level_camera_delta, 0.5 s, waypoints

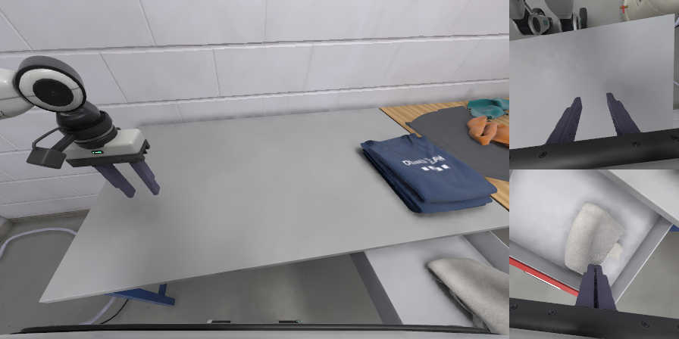R 690 472 29, 3 100 2, 86 -3 51, 3. L -285 357 251, 0 100 0, -99 0 -14, 50. Base. Head 0 48. Camera 1326, 0 74 67, 100 0 0

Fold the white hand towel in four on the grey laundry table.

R481416516503470497499 L500500500 B500500500
